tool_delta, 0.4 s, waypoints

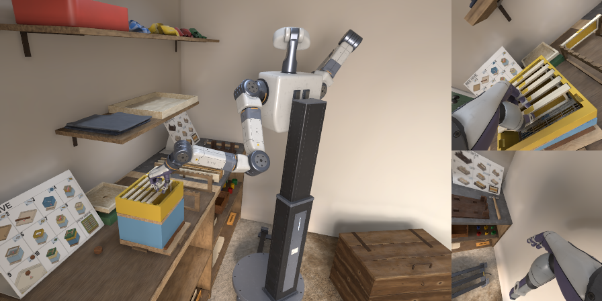R 535 373 1938, 0 100 0, -50 0 86, 96, tips 15 -12 123, 21 106 124, 4 106 125, -13 107 122, -28 104 102. L -247 590 1027, -2 100 -2, 97 1 -25, 3, tips 15 -33 125, 16 -60 126, 7 -44 65, -10 -42 57, -21 -42 52. Base. Camera 835, 2 36 93, 100 -5 0

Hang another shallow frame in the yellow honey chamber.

L500500500500500500504t500502500i500498500m500501505r500501504l500500503 B500500500
